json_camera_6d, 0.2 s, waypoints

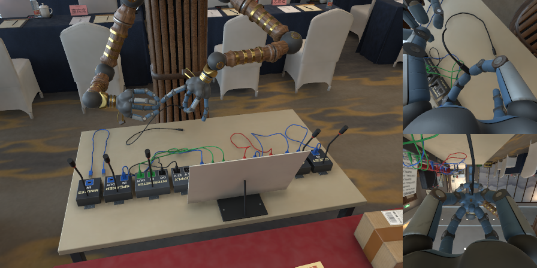R -213 -131 1436, 96 8 28, 3 -99 17, 38, tips 0 -29 179, 29 0 179, 0 29 179, -28 0 178. L -82 -117 1485, -53 74 41, -19 -58 79, 4, tips 0 12 162, 115 0 177, -1 -11 162, -115 0 177. Base. Camera 965, 0 -80 -60
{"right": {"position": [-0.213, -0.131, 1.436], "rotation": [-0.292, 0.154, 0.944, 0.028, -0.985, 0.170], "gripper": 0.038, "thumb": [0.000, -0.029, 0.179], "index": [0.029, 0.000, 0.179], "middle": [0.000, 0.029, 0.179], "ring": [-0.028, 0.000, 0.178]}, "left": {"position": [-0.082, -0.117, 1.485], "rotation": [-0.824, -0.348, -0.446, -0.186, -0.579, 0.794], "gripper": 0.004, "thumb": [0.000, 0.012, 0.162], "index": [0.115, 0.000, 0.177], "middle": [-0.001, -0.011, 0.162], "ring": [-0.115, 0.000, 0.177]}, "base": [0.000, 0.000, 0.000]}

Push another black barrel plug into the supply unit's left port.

{"right": {"position": [-0.176, -0.135, 1.448], "rotation": [-0.225, 0.155, 0.962, -0.038, -0.988, 0.150], "gripper": 0.038, "thumb": [0.000, -0.029, 0.179], "index": [0.029, 0.000, 0.179], "middle": [0.000, 0.029, 0.179], "ring": [-0.028, 0.000, 0.178]}, "left": {"position": [-0.081, -0.122, 1.480], "rotation": [-0.805, -0.367, -0.466, -0.190, -0.585, 0.788], "gripper": 0.000, "thumb": [0.000, -0.004, 0.149], "index": [0.115, 0.000, 0.178], "middle": [0.001, 0.012, 0.141], "ring": [-0.115, 0.000, 0.178]}, "base": [0.000, 0.000, 0.000]}
